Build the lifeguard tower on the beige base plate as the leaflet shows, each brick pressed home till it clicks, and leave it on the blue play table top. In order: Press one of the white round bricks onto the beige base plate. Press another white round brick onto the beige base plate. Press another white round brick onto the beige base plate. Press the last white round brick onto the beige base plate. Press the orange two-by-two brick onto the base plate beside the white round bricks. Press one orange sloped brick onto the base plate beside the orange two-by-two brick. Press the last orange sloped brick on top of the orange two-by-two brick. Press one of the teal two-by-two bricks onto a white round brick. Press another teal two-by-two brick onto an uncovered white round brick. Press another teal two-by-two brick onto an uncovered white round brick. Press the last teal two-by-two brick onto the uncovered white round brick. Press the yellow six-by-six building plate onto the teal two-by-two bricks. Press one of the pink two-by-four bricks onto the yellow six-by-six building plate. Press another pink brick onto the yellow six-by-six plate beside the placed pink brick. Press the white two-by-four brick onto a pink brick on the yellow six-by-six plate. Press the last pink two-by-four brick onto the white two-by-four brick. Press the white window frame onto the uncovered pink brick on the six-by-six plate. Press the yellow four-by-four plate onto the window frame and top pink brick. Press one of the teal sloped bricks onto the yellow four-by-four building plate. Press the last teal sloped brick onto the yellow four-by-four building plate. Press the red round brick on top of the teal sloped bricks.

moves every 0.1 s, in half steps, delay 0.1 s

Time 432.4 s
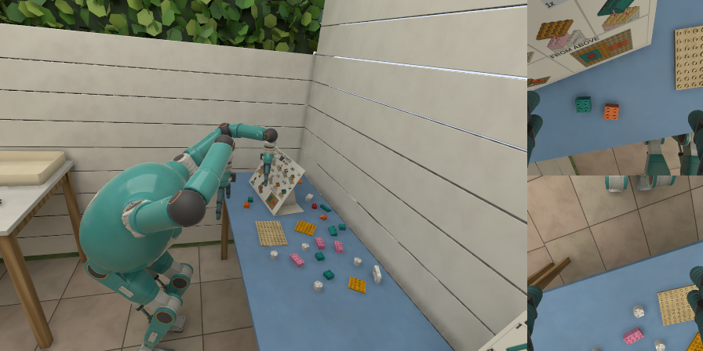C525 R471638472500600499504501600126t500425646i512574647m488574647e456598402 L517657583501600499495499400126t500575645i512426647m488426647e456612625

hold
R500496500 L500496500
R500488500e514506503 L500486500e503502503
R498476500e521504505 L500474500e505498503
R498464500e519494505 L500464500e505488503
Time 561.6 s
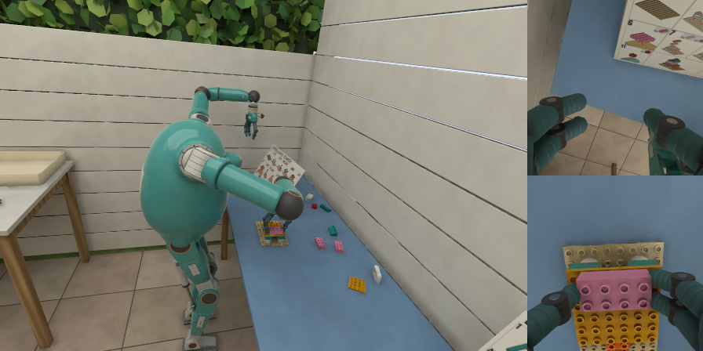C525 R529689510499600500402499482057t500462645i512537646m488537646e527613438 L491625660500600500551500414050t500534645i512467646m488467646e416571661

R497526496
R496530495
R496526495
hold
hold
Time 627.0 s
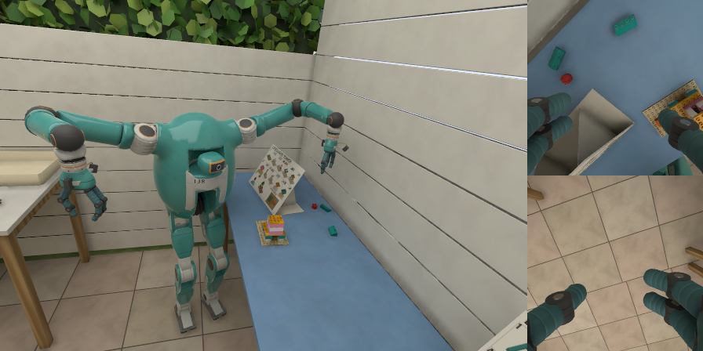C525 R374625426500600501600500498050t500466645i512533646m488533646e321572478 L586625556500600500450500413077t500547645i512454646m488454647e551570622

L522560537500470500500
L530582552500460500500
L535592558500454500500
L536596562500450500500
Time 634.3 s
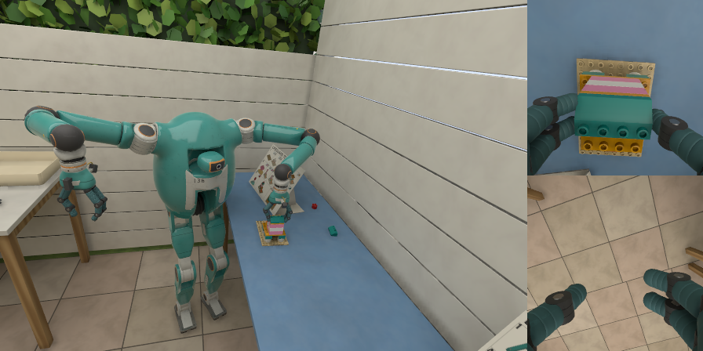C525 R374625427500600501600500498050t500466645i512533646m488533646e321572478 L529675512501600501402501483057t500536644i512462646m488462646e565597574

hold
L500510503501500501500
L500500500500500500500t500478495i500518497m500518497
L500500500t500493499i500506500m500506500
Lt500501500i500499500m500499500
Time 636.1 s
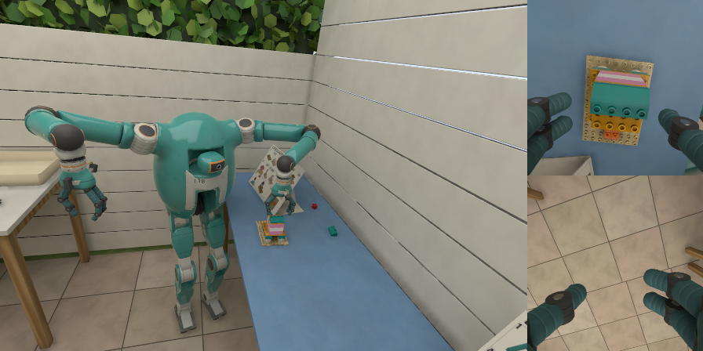C525 R374625426500600501600500498050t500466645i512533646m488533646e321572478 L533664512501600500404501473077t500548645i512454647m488454647e565591578

L614482530500450500500
L615498534500450500500
L614504536500450500500
L615514537500448500500
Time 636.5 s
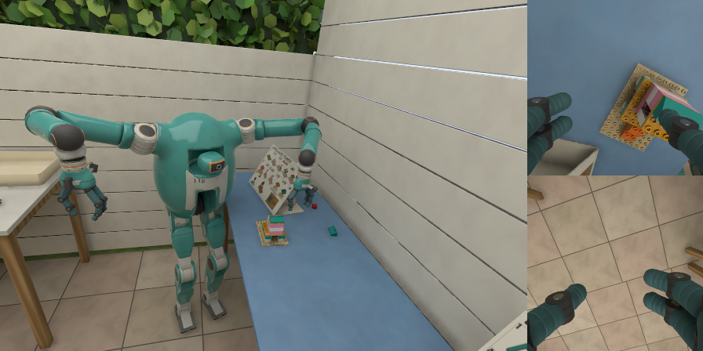C525 R374625426500600501600500498050t500466645i512533646m488533646e321572478 L556659519500600500420500440077t500548645i512454647m488454647e565585591

L612526537500450500500
L607542537499450499500
L599554538500448497500
L594566538501450499500
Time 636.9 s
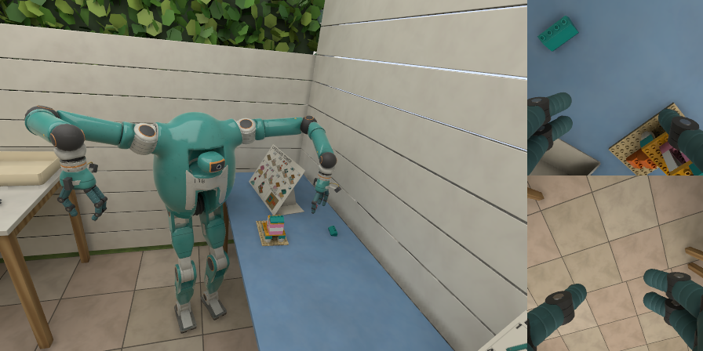C525 R374625426500600501600500498050t500466645i512533646m488533646e321572478 L580664527499600500448500415077t500548645i512454647m488454647e564586597

L588574535500450500500e505526487
L581576533499452499500
L571574529500456497500
L548574521500466497500
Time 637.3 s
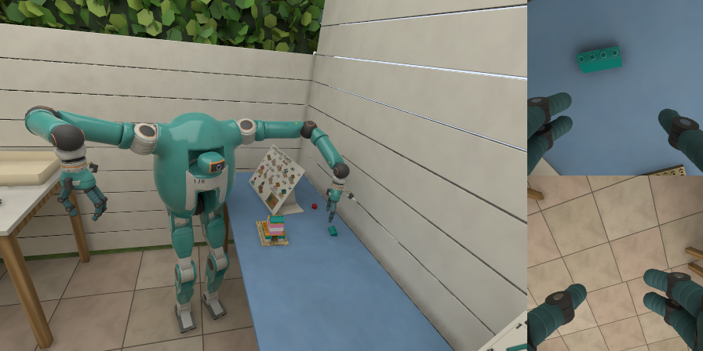C525 R374625426500600501600500498050t500466645i512533646m488533646e321572478 L599679534499600500482500402077t500548645i512454647m488454647e565592594

L524568511499480499500
L507540502500492500500
L500514500
hold
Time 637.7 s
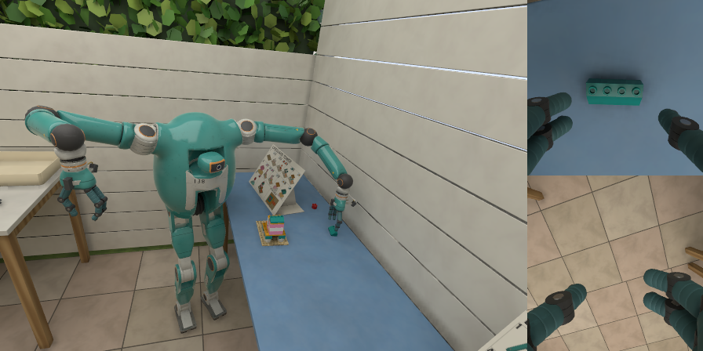C525 R374625426500600501600500498050t500466645i512533646m488533646e321572478 L606692537499600500500500400077t500548645i512454647m488454647e566600590

hold
L504526502499498499500
L508548503
L506554503500498500500
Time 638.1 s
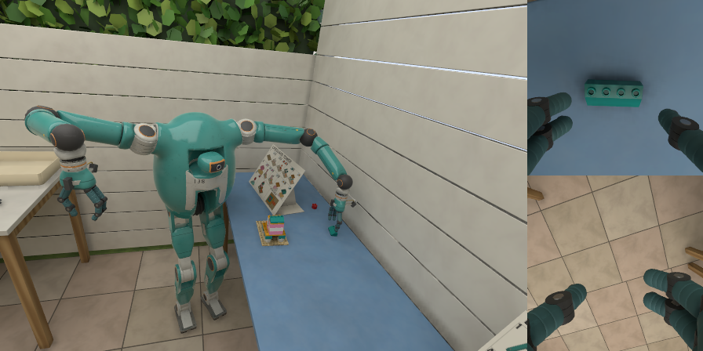C525 R374625426500600501600500498050t500466645i512533646m488533646e321572478 L606694537500600499500499400077t500548645i512454647m488454647e566601590

L504540499t500495500i500504500m500504500
L500524500i500505500m500505500
Lt500495500i500505500m500505500
Lt500495500i500505500m500505500
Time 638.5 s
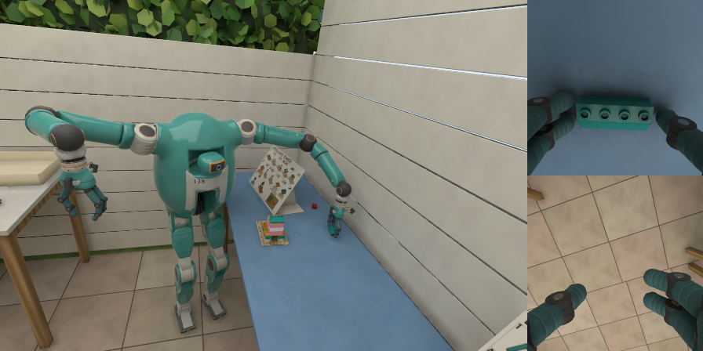C525 R374625426500600501600500498050t500466645i512533646m488533646e321572478 L607703538500600499501499400071t500544645i512456647m488456647e565607587

Lt500495500i500505500m500505500
Lt500495500i500505500m500505500
Lt500495500i500505500m500505500
Lt500497500i500502500m500502500
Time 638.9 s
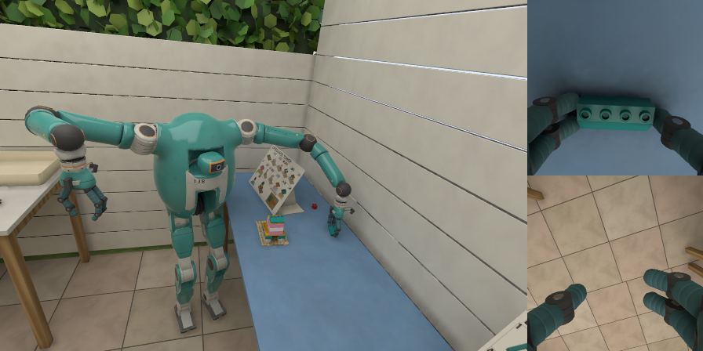C525 R374625426500600501600500498050t500466645i512533646m488533646e321572478 L607703538500600499501499400060t500539646i512462647m488462647e565607587

Lt500489498i500508499m500508499
Lt500481496i500514498m500514498
L499496499t500479495i500516497m500516497
L496468498500504500500t500479495i500517497m500517497
L489438500500512500500
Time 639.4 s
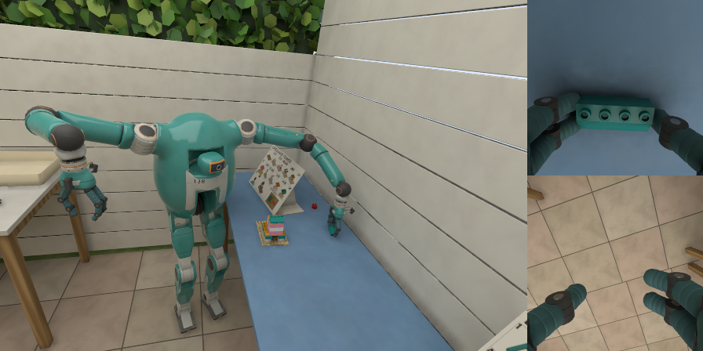C525 R374625426500600501600500498050t500466645i512533646m488533646e321572478 L607702538500600500501500400058t500537645i512462647m488462647e565607588

L462422503500526500500i500517497
L432422507501540501500t500479496
L415424506501546501500
L411426505500548500500
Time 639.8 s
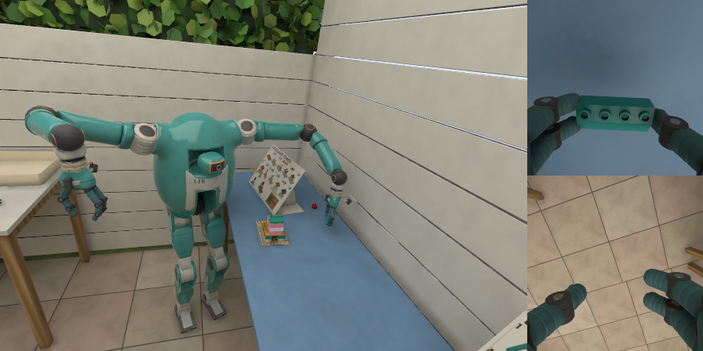C525 R374625426500600501600500498050t500466645i512533646m488533646e321572478 L597686538500600500479500402058t500537645i512462647m488462647e565595596

L408428502500548500500
L405432502501548501500
L402436496500548503500
L403440490500548503500
